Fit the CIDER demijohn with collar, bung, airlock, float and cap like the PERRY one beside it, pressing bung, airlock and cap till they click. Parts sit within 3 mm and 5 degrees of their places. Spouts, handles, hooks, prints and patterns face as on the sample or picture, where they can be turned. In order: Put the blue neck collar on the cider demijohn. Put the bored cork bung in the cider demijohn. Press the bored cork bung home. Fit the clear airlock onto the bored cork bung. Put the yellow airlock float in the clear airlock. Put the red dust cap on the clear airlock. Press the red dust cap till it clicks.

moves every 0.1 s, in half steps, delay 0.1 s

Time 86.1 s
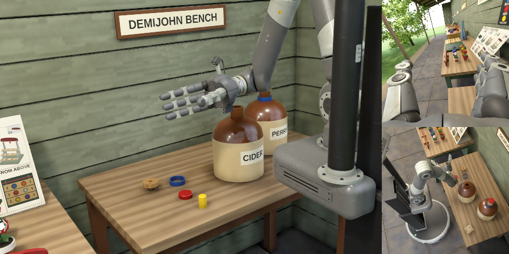C517 R492565509419509442446524580152t500408676i530590678m500590678r470590678e579472512

hold
Ri500503499r500503499
Ri500513494r500513494
Ri500520490r500520490
Ri500528483r500528483
Ri500522485r500522485
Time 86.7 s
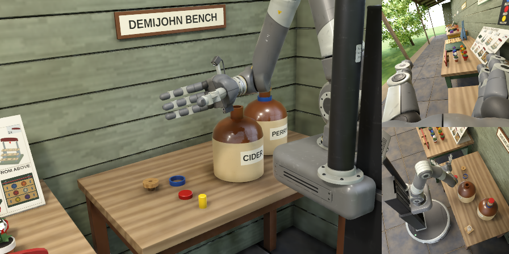C517 R492565509419509442446524580152t500408676i530605671m500590678r470605671e579472512

Ri500512491r500512491
Ri500506494r500506494
hold
Rt500501500m500499500
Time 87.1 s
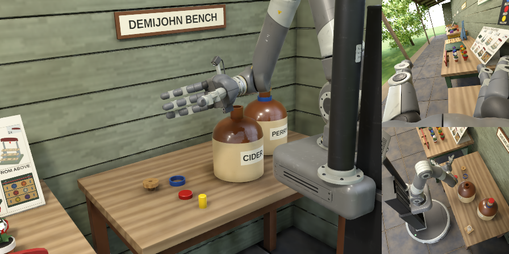C517 R492565509419509442446524580152t500407676i530621660m500590678r470621660e579472512

R498508510500502498500t500509500m500491500
R494520523501504496500t500512500m500488500
R491534541501510492500t500511500m500489500
R488548555503516484500t500509499m500490499
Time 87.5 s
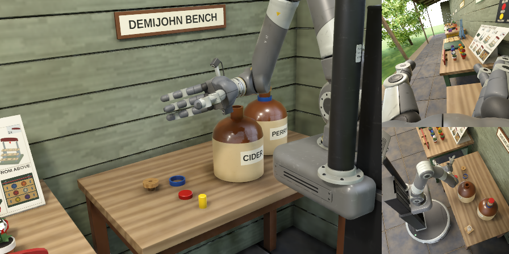C517 R491568513418511444448525582140t500417677i530619662m500580679r470619662e579473514

R488556557506522479500t500508499m500490499
R486558556506528477500t500507499m500489499
R489556553506530475500t500506500m500488500
R490552547507528473500t500507500m500487500
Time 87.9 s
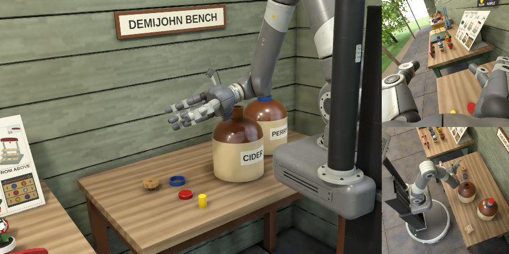C517 R488581526412525460467529590118t500426676i530619662m500567678r470619662e576475518

R490550543509528473500t500508500m500494500
R489548541508528475500t500509500m500495500
R489548539506530475500t500509500
R489546539507530473500t500509500
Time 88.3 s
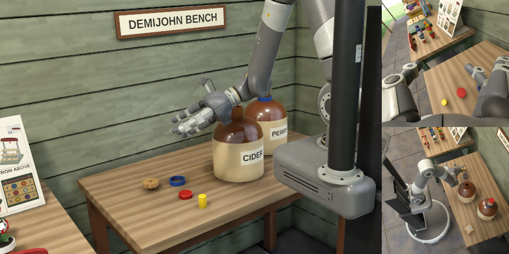C517 R486592536412543479492529595100t500434676i530619662m500558678r470619662e574474515

R490546537507528473500t500506501i500504497m500484500r500504497
R490546537507528473500t500501500i500506495m500499500r500506495
R489548539508530475500t500502500
R487548540508530475500
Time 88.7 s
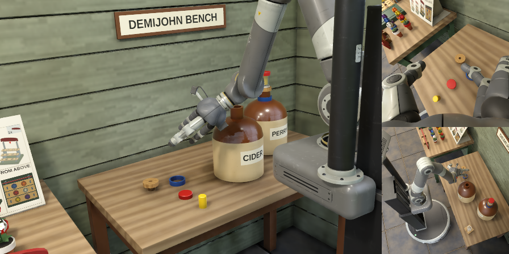C517 R484603545420560499517524595088t500440676i530623659m500550678r470623659e571474512

R487550540507528473500i500501499r500501499
R487552540507528473500
R487554542506528475500
R486560546506528475500
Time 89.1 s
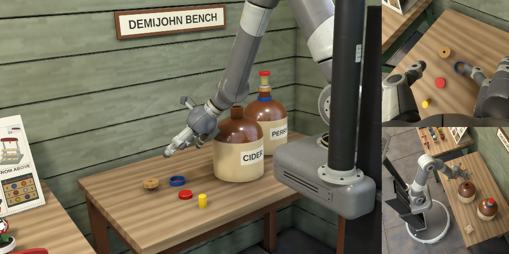C517 R481615555435574517541515590091t500441676i530624658m500555678r470624658e563476512

R483566550506528475500
R483568550506524477500i500502498r500502498
R487558540507518483500
R493542529506510491500e433536476
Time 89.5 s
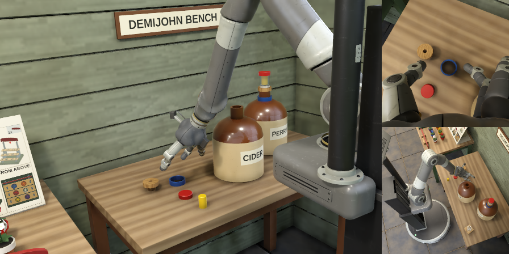C517 R478630566453583530558503581091t500441676i530623659m500555678r470623658e546484511

R495524515503504496500e457524480
Re482510489
hold
hold
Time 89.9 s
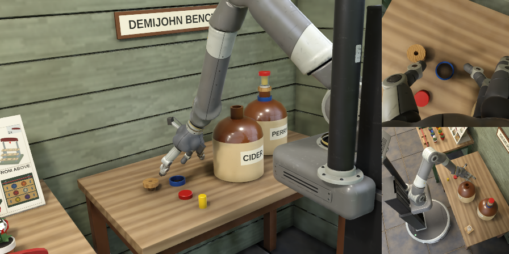C517 R478635569456584533560501580091t500441676i530623659m500555678r470623659e536490509

R502500500
R507498497504492503500
R511496494505482507500
R514496492505478507500
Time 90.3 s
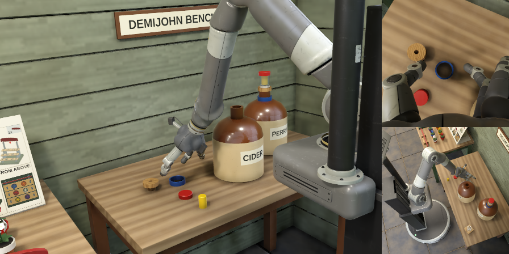C517 R478634568454582532557500582091t500441676i530623659m500555678r470623659e536490508

R511498494503478507500e520496528
R507500495501486504500e514498523
hold
hold
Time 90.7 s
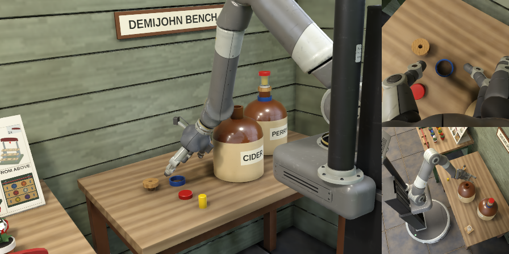C517 R480634567447580528546500589091t500441676i530623659m500555678r470623659e539489512

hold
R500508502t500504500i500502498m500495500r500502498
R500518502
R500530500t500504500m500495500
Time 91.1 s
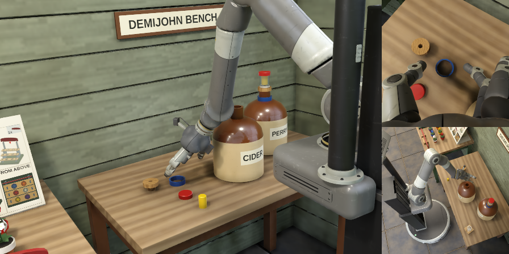C517 R480635567447580528546500589088t500443676i530622659m500554678r470622659e539489513

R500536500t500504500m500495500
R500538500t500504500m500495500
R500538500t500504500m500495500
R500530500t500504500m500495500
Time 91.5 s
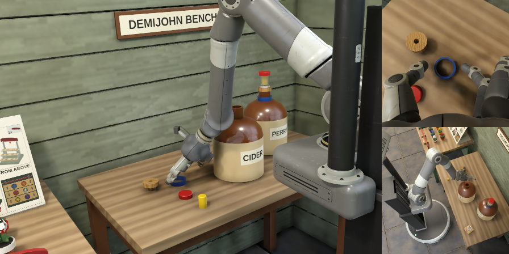C517 R480643567447580528546500589078t500447676i530622660m500548678r470622660e533495514

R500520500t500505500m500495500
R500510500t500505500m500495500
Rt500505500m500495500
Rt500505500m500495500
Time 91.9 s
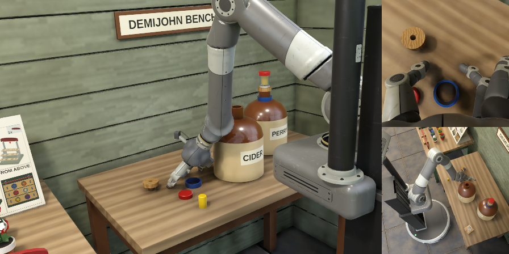C517 R480647567446580528546500589069t500450676i530622660m500543678r470622659e529499515

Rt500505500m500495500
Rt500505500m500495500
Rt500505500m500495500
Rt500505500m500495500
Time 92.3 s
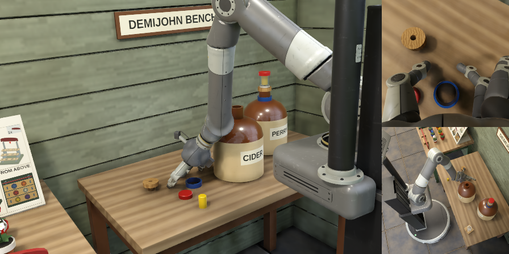C517 R480647567446580527546500589061t500453676i530622660m500537678r470622659e529499515

Rt500505500m500495500
R502500500t500500499i500504496m500509500r500502498
R502490500t500490499m500519500r500503498
R500478500t500483499m500522500r500503497
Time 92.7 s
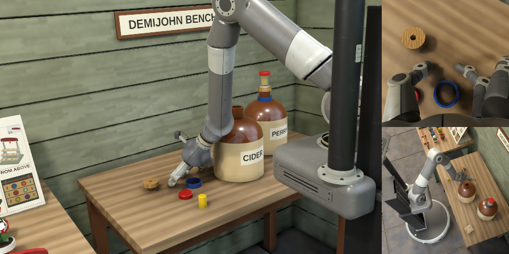C517 R480647567447580527546500589059t500455676i530622659m500538678r470622660e530499515

R500466500t500487500e527472495
R500462500t500493500m500507500e533468496
R500474500
R500490500
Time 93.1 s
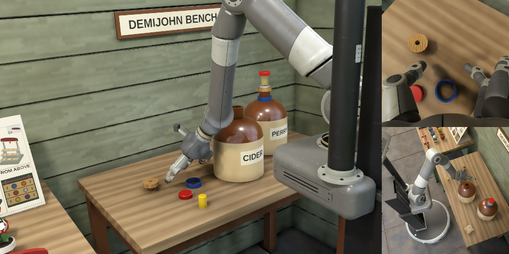C517 R480639567447580528546500589090t500442676i530622659m500556678r470625657e535494514

hold
hold
R496492489500510500500
R490486476500520500500
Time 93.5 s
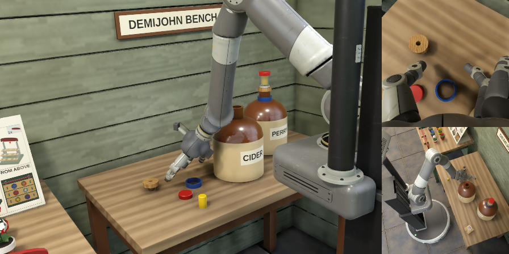C517 R480639567447580528547500588091t500442676i530622659m500556678r470625657e536493514

R487484469500528500500
R486488473500534500500
R490490478500532500500
R493492483500526498500
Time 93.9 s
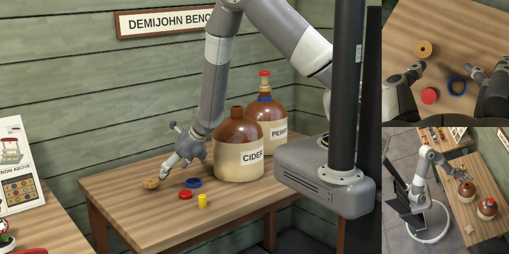C517 R477636561454580539565501576091t500442676i530622659m500556678r470625657e531491500

R494492487500524498500
R493492484502526500500
R495490481502530500500
R499488482500532498500
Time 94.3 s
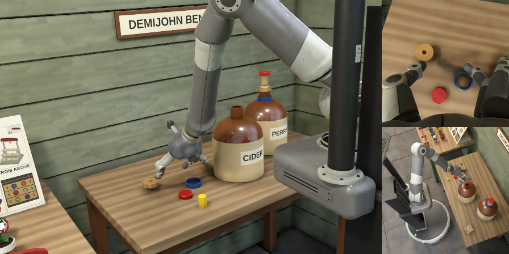C517 R476634558463580547579501561091t500442676i530622659m500556678r470625657e525494481

R501488484500534498500
R505490485502536500500
R511492486502538500500
R516494493500538498500
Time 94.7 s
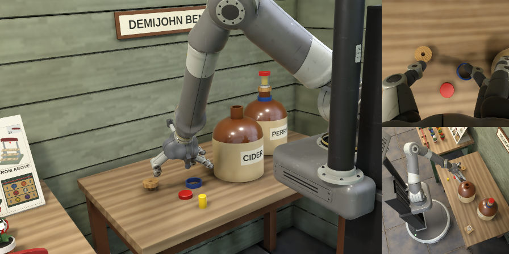C517 R477631554476580555592501538091t500442676i530622659m500556678r470625657e523498463

R518496499500536498500
R520500501500536500500
R520500503500536500500
R521502508500536498500
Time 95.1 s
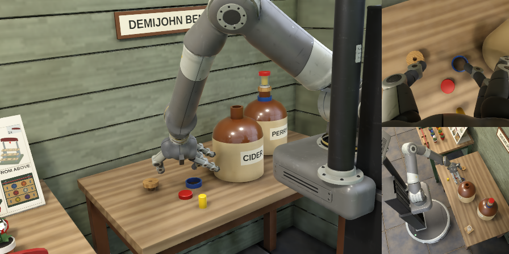C517 R482631554493580559599501511091t500442676i530622659m500556678r470625657e522500458

R519504509500536498500
R520508512500536500500
R522510514500536500500
R525512510498532500500
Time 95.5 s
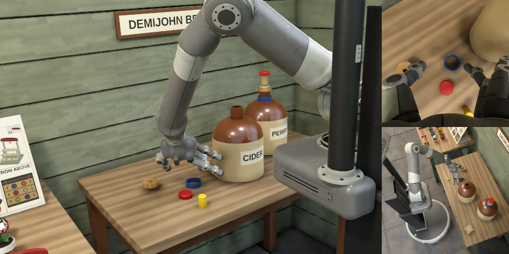C517 R487632556510580559599501483091t500442676i530622659m500556678r470625657e520501463

R526512502498526500500
R522510500500516500500
R510504500500506500500
hold
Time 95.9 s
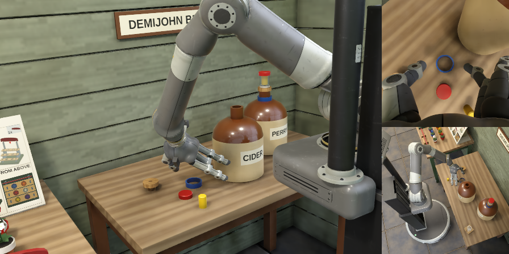C517 R492634557519581556594500467091t500442676i530622659m500556678r470625657e519501470

hold
R500508502t500505500i500503497m500495500e498500512
R501518504e493506519
R503528509t500505500e486514520
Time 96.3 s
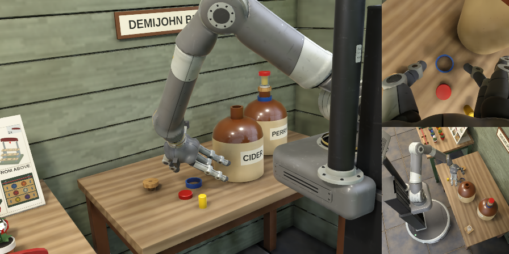C517 R492635557519581556594500467087t500443676i530622660m500554678r470625657e519501472

R503536509t500505500i500503497m500495500e484518524
R503538509t500505500m500495500e483520526
R505538509t500505500m500495500e484520524
R505530507t500505500m500495500e488518520
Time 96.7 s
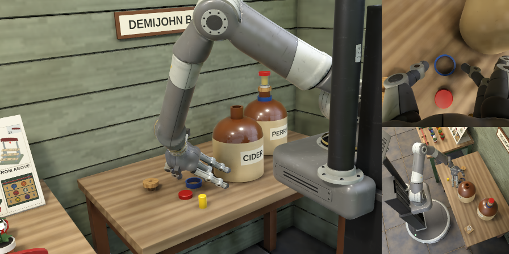C517 R493643559520581556594500467076t500449676i530621661m500548678r470625657e515505477

R501520504t500505500m500495500e491512515
R502510502t500505500m500495500
Rt500505500m500495500
Rt500505500
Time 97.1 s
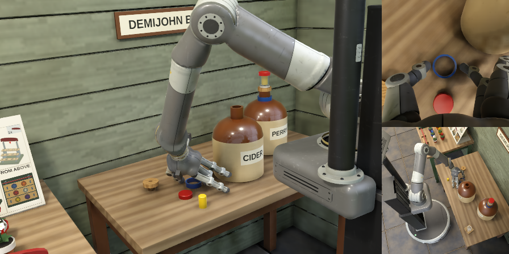C517 R493647560520581556594500467069t500453676i530621661m500545678r470625657e513508480

Rt500505500m500495500
Rt500505500
Rt500505500m500495500
Rt500505500m500495500
Rt500505500m500495500
Rt500505500m500495500
Rt500505500m500495500
Rt500505500m500495500
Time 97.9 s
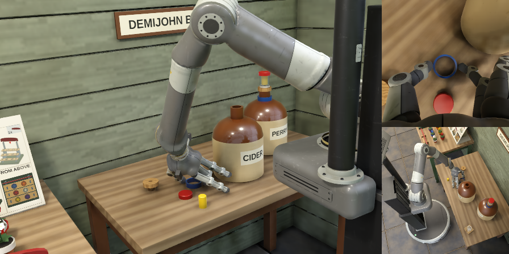C517 R493647560519581556594500467061t500458676i530621661m500542678r470625657e513508480

Rt500505500m500495500
Rt500506500m500495500
Rm500494500
Rt500502499m500497499
R502502500t500504499i500503498m500493499r500497503
R500488500t500508498i500499501m500487497r500493506e510486514
R502468498t500511498i500494505m500484497r500493506e526468525
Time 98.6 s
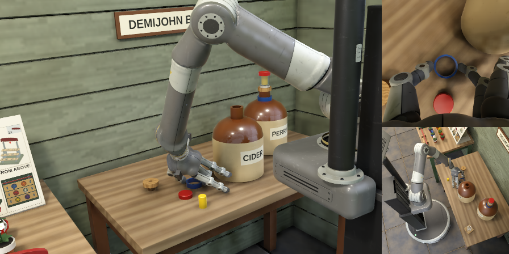C517 R493647560519581556594501467056t500460676i530621660m500540678r470625657e513507480

R505442495500498500500i500492506r500492506e545444530
R508422491500496500500t500511498i500491507m500485497r500492506
R510408490500494500500i500493505r500492506
R516402489500492498500i500492505r500492505
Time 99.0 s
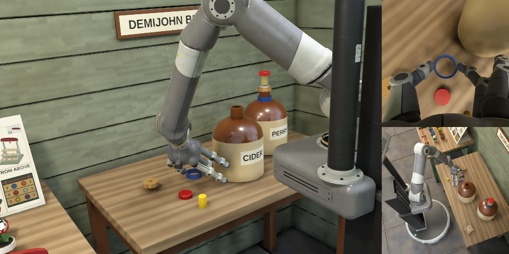C517 R494635559518581556595501469053t500461676i530614666m500538678r470615664e523496484

R521400494500490498500i500495503r500492505
R526402501500488500500i500495503r500492505
R531406509500488500500i500494503r500492505
R536408516500486498500i500494503r500492504
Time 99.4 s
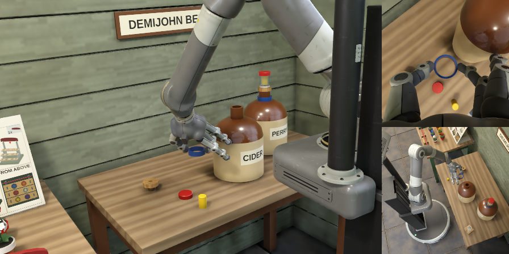C517 R498613557513581558597501477053t500462676i530607671m500538678r470606671e542481484

R543412524500486498500
R549418531500486500500i500495502r500496502
R556426540500488500500i500495502r500496502
R561434545500488498500i500495502
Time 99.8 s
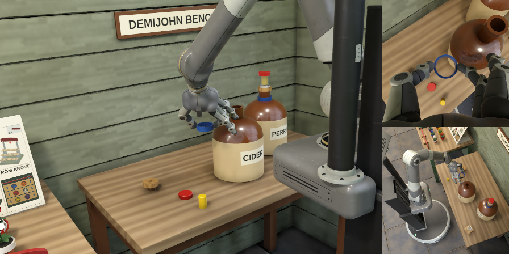C517 R507593562507581559599500488053t500462676i530600674m500538678r470598675e565470485

R566444550500488498500
R570454553500490500500
R568468552500492500500
R561482547502494500500
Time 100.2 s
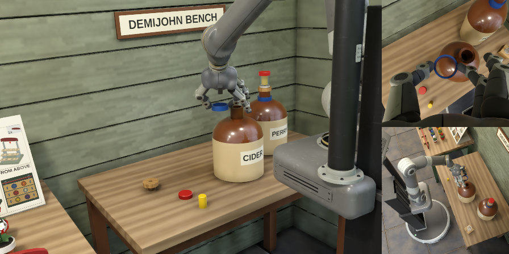C517 R522581573501581559600500497053t500462676i530596676m500538678r470595676e585466485

R546492537
R530500524500500498500
R514502511
R504500503500500500500
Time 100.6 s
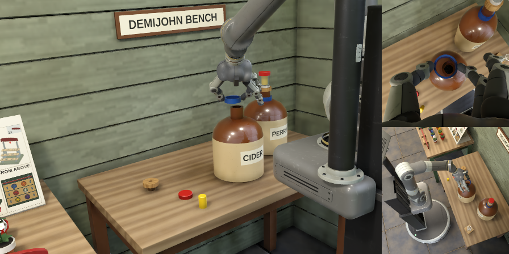C517 R532578581500581559600500500053t500462676i530596676m500538678r470595677e592466485

hold
hold
R509500493
R516500489
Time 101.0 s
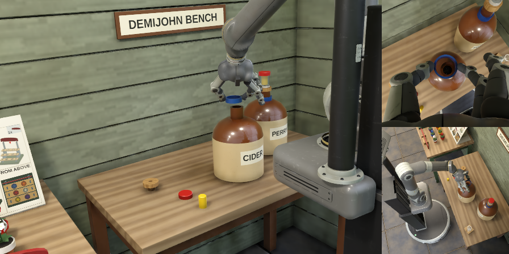C517 R533578581499581559600500501053t500462676i530596676m500538678r470595677e592466485

R512500492
hold
hold
hold
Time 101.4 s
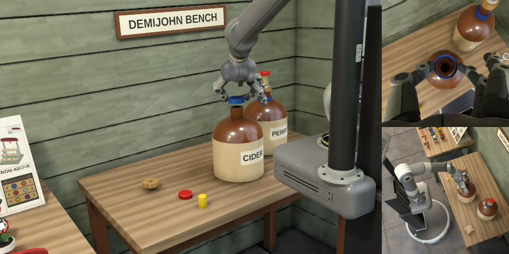C517 R535579580500581559600500500053t500462676i530596676m500538678r470595677e595466484

R502510500
R502522500
R500524500
R500520500
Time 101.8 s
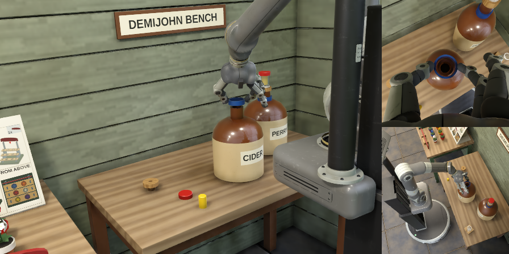C517 R535581580500581559600500500053t500462676i530596676m500538678r470595677e593466485

R500524500
R500530500
R500532500
R500528498
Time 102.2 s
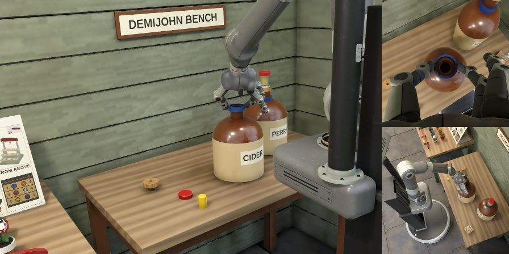C517 R535587580500581559600500500053t500462676i530596676m500538678r470595677e588466486

R500524498
R500518500
R500510500
hold
